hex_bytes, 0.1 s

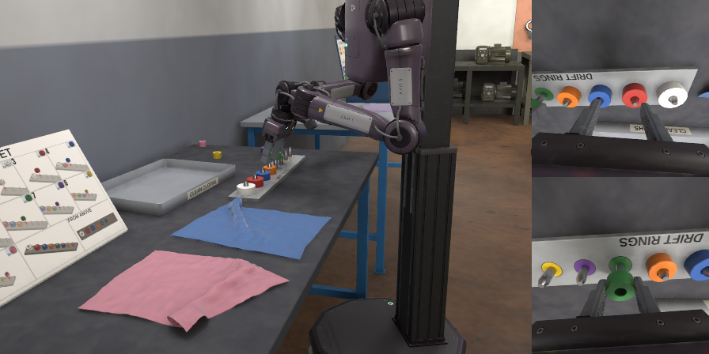R 21 417 1722, -33 94 10, -29 0 -96, 38. L 0 379 1537, -30 94 15, -45 0 -89, 58. Base. Camera 1280, -1 28 96, 100 3 0

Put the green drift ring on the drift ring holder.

82C7FE85F800800800FFF80080080080080080079F800800800
